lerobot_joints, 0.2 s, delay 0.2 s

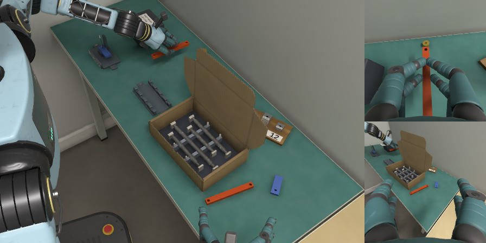R joints -7 36 40 113 -77 90 -147, 424 -339 1086, 52 77 -38, 85 -52 10, 112, tips 19 -66 131, 19 66 131, -19 66 131, -19 -66 131. L joints 15 76 -38 108 25 -43 151, 542 421 904, 72 16 -67, 16 -98 -6, 0, tips 18 8 130, 19 -5 131, -19 -11 131, -19 17 131. Torso joints 734. Base. Camera 232 -585 1777, 20 59 -78, 94 -33 -1
{"right_j1.pos": -6.9, "right_j2.pos": 36.1, "right_j3.pos": 40.4, "right_j4.pos": 113.3, "right_j5.pos": -77.1, "right_j6.pos": 90.4, "right_j7.pos": -147.3, "right_grip.pos": 100, "right_thumb_x.pos": 18.6, "right_thumb_y.pos": -65.9, "right_thumb_z.pos": 131.2, "right_index_x.pos": 18.6, "right_index_y.pos": 65.7, "right_index_z.pos": 131.2, "right_middle_x.pos": -18.6, "right_middle_y.pos": 65.7, "right_middle_z.pos": 131.2, "right_ring_x.pos": -18.6, "right_ring_y.pos": -65.7, "right_ring_z.pos": 131.2, "left_j1.pos": 15.5, "left_j2.pos": 75.9, "left_j3.pos": -38.5, "left_j4.pos": 108.4, "left_j5.pos": 24.6, "left_j6.pos": -43.2, "left_j7.pos": 151.0, "left_grip.pos": 0, "left_thumb_x.pos": 18.5, "left_thumb_y.pos": 8.0, "left_thumb_z.pos": 130.3, "left_index_x.pos": 18.6, "left_index_y.pos": -4.7, "left_index_z.pos": 130.7, "left_middle_x.pos": -18.6, "left_middle_y.pos": -11.4, "left_middle_z.pos": 131.3, "left_ring_x.pos": -18.6, "left_ring_y.pos": 17.0, "left_ring_z.pos": 131.4, "t1.pos": 733.6, "forward.pos": 0.0, "left.pos": 0.0, "turn_left.pos": 0.0}

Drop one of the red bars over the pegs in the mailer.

{"right_j1.pos": -6.9, "right_j2.pos": 36.1, "right_j3.pos": 40.4, "right_j4.pos": 113.3, "right_j5.pos": -77.1, "right_j6.pos": 90.4, "right_j7.pos": -147.3, "right_grip.pos": 100, "right_thumb_x.pos": 18.6, "right_thumb_y.pos": -65.8, "right_thumb_z.pos": 131.2, "right_index_x.pos": 18.6, "right_index_y.pos": 65.7, "right_index_z.pos": 131.2, "right_middle_x.pos": -18.6, "right_middle_y.pos": 65.7, "right_middle_z.pos": 131.2, "right_ring_x.pos": -18.6, "right_ring_y.pos": -65.7, "right_ring_z.pos": 131.2, "left_j1.pos": 9.7, "left_j2.pos": 71.7, "left_j3.pos": -39.0, "left_j4.pos": 129.5, "left_j5.pos": 10.9, "left_j6.pos": -65.9, "left_j7.pos": 165.4, "left_grip.pos": 0, "left_thumb_x.pos": 18.5, "left_thumb_y.pos": 5.5, "left_thumb_z.pos": 129.2, "left_index_x.pos": 18.6, "left_index_y.pos": -0.8, "left_index_z.pos": 128.9, "left_middle_x.pos": -18.6, "left_middle_y.pos": -5.1, "left_middle_z.pos": 129.1, "left_ring_x.pos": -18.6, "left_ring_y.pos": 11.4, "left_ring_z.pos": 129.7, "t1.pos": 733.6, "forward.pos": 0.0, "left.pos": 0.0, "turn_left.pos": 0.0}
